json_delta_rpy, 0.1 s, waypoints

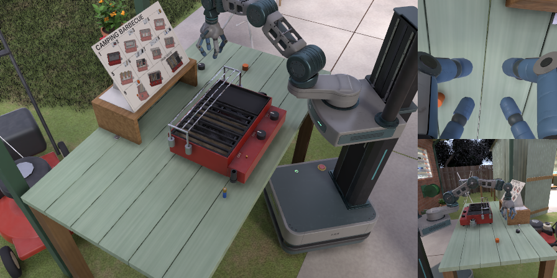R 511 -471 149, 0 0 -100, 18 -98 0, 58, tips 0 -38 157, 38 0 158, 0 39 158, -38 0 157. Base. Camera 793 1084 1167, -12 -69 -72, -98 18 -1

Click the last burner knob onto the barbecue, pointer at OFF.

{"arm": {"position": {"x": -0.4, "y": 0.1, "z": 0.1}, "rotation": {"roll": 0.0, "pitch": 0.2, "yaw": 0.0}, "thumb": {"thumb_x": 0.0, "thumb_y": 0.1, "thumb_z": 0.5}, "index": {"index_x": -0.3, "index_y": 0.0, "index_z": 0.1}, "middle": {"middle_x": 0.0, "middle_y": 0.0, "middle_z": 0.1}, "ring": {"ring_x": 0.6, "ring_y": 0.0, "ring_z": 0.3}}, "base": {"forward": 35.4, "left": -1.1, "turn_left": -3.9}}
